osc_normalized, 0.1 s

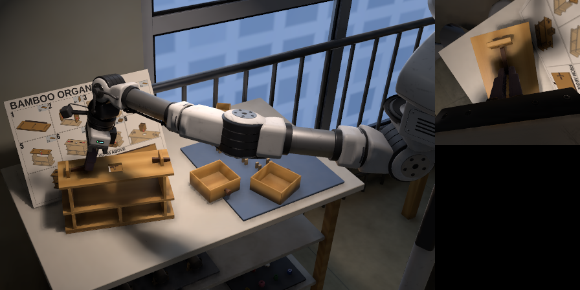R 923 305 178, 18 24 -95, 77 -63 -1, 7. Base. Camera -19 1070 1081, 47 -67 -58, -80 -60 3

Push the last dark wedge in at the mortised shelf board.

[0.006, 0.008, 0.000, 0.000, 0.000, 0.000, 1.00, 0.000, 0.000, 0.000]
